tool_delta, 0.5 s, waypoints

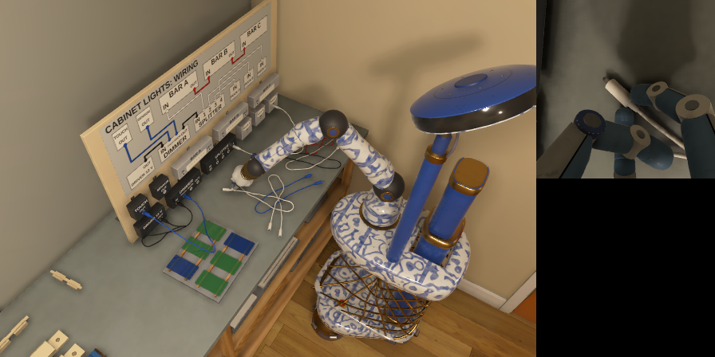R -139 1343 1149, -37 82 44, 53 57 -63, 22, tips 0 28 103, 13 6 146, -13 6 146. Base. Camera 1360, 0 76 65, 100 0 0

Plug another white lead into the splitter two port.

R500501502500500500485t500500500i483493490m517492490 B500500500
